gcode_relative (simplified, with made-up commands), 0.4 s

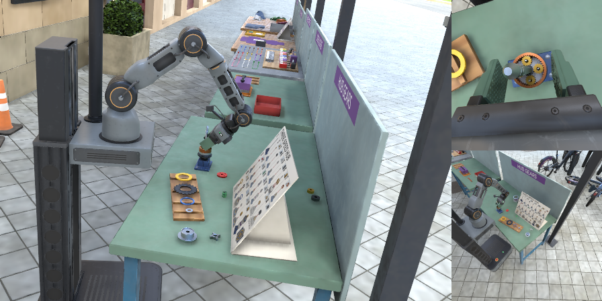R 389 56 954, -67 20 -72, 28 96 0, 60. Base. Camera 227 -1645 1617, 13 92 -37, 99 -10 11

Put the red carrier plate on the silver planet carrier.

G91 G1 X25.5 Y-14.2 Z17.4 A0.2 B0.7 C1.0 S56.2
